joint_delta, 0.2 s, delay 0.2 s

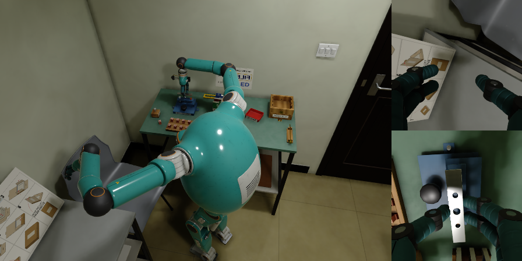R joints 70 73 -53 80 87 -91 87, 521 -412 127, 0 0 -100, 43 -91 0, 13, tips 0 -16 145, 12 15 147, -12 15 146. L joints 76 110 -67 125 -110 66 -90, 445 469 223, 48 29 -83, -57 -62 -54, 48, tips 0 33 145, 12 -32 147, -12 -32 147. Torso joints 469. Base. Camera -491 703 1257, 46 -54 -70, -79 -61 -4

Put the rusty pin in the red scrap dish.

R504507503511499496500487t500509496i500491496m500493498 L500500500500500500500501t500500500i500500500m500500500 B500500500
